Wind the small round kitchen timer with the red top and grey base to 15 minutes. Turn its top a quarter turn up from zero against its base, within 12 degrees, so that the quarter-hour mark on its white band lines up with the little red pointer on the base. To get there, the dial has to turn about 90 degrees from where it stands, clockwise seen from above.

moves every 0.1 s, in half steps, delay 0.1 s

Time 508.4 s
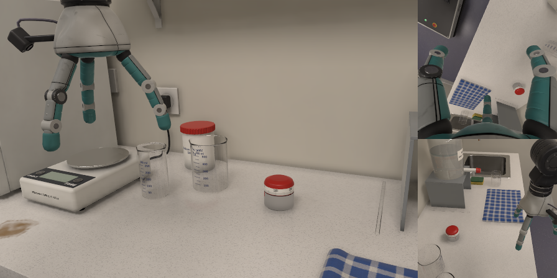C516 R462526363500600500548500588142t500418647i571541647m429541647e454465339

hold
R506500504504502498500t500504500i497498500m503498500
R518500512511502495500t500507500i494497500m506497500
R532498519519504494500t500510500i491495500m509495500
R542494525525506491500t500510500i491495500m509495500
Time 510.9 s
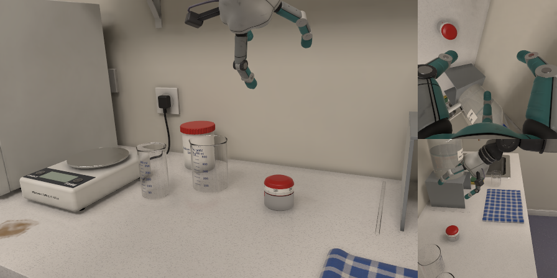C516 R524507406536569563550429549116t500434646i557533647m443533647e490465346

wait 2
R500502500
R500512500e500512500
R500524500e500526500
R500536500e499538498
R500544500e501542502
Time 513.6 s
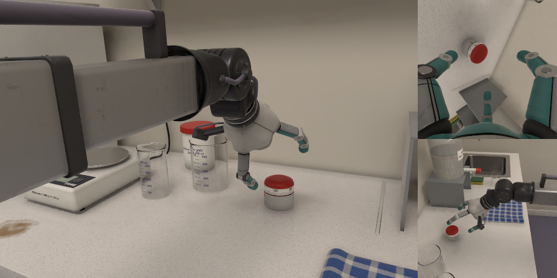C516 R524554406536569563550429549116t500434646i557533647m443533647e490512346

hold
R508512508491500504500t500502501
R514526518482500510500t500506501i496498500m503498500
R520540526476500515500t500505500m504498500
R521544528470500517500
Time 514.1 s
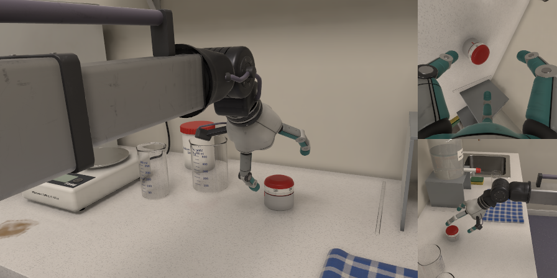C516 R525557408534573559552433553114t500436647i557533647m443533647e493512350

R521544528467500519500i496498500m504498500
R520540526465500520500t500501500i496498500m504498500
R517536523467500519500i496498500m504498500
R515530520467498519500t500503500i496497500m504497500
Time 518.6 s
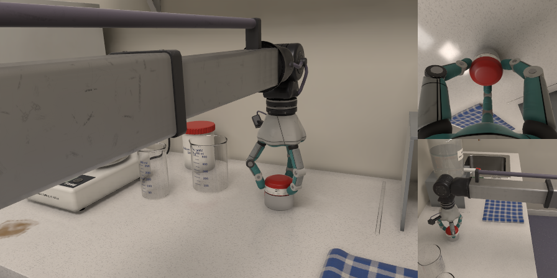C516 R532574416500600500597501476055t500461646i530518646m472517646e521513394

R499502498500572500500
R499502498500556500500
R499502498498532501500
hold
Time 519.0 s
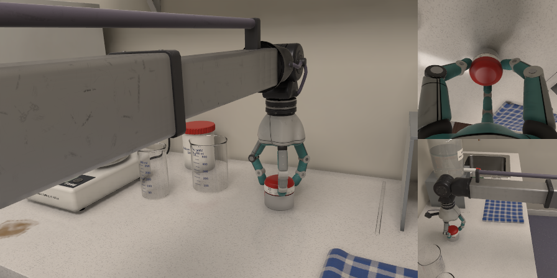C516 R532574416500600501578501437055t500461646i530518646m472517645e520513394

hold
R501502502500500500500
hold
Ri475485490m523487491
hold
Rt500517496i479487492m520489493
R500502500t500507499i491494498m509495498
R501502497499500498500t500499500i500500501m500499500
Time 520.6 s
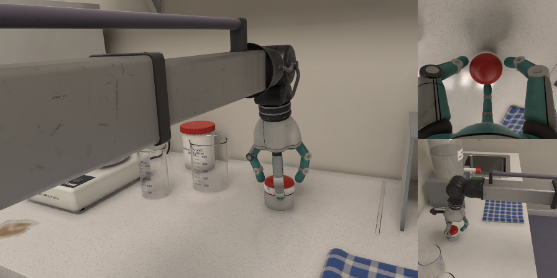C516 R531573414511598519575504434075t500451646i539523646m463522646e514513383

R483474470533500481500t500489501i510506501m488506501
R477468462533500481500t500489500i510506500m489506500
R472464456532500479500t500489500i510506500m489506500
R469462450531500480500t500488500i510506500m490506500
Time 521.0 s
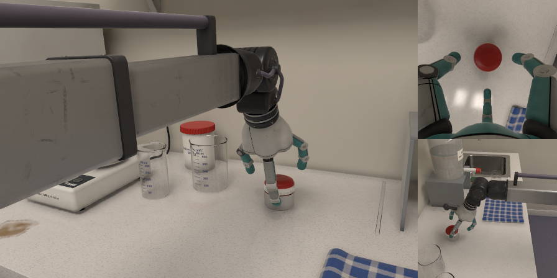C516 R528567408524588541575509435105t500437646i551530647m449530647e503513365

R466462443530500483500t500489500i510506500m490506500
R463460440528500484500t500489500i510506500m490506500
R464464444524500485500t500489500i510506500m490506500
R470470452519500488500t500494501i509505500m491505500
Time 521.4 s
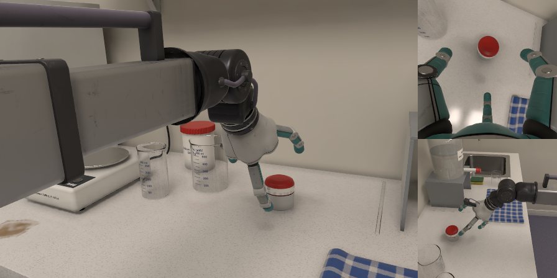C516 R520558396535573559577513437137t500421646i565538647m435538647e486513338

R484482472512500493500t500497500
R493494490
hold
hold
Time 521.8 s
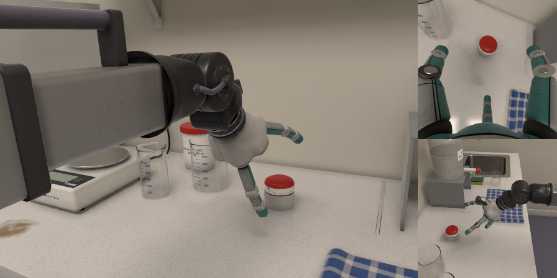C516 R518555392538568563577514438142t500418647i571541647m429541647e483513332

hold
hold
hold
hold
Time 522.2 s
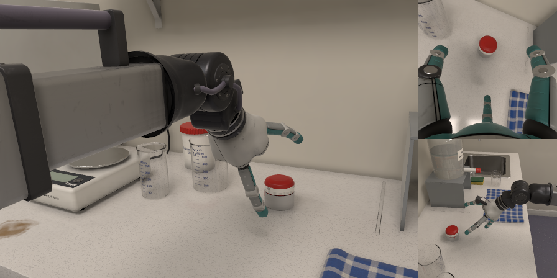C516 R518555392538568562577514438142t500418647i571541647m429541647e483513332

hold
hold
hold
hold
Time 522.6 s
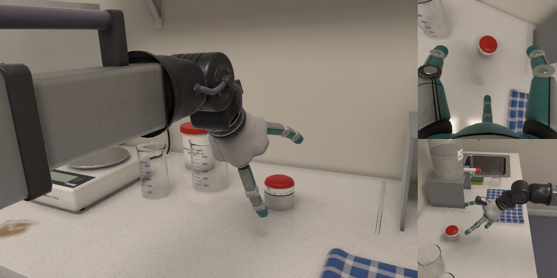C516 R518555392538568562577514438142t500418647i571541647m429541647e483513332

hold
hold
hold
hold
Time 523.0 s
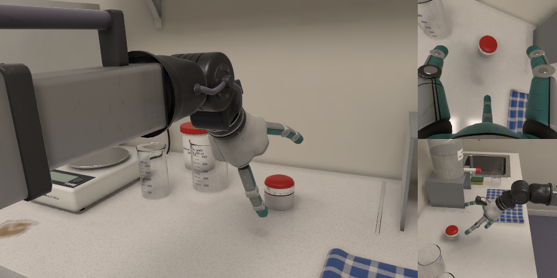C516 R518555392538568562577514438142t500418647i571541647m429541647e483513332

hold
hold
hold
hold
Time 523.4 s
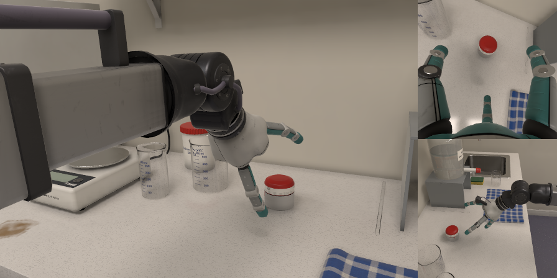C516 R518555392538568562577514438142t500418647i571541647m429541647e483513332

done
